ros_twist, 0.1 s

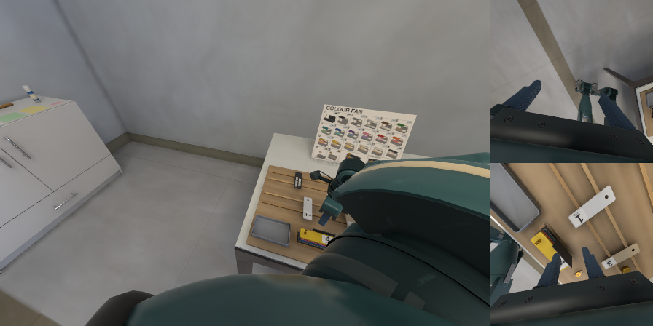R 188 -441 108, -1 0 -100, 26 -97 0, 41. L 405 340 400, 0 0 -100, 0 -100 0, 110. Base. Head -35 41. Camera 99 -48 612, 62 -43 -66, -57 -82 0

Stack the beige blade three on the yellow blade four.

right_twist: {linear: {x: -0.023, y: -0.163, z: -0.030}, angular: {x: 0.01, y: 0.02, z: -1.10}}
right_gripper: {position: 0.041}
left_twist: {linear: {x: 0.000, y: 0.000, z: 0.000}, angular: {x: 0.00, y: 0.00, z: 0.00}}
left_gripper: {position: 0.110}
cmd_vel: {linear: {x: 0.000, y: 0.000}, angular: {z: 0.00}}
head: {pan: 0.00, tilt: 0.00}
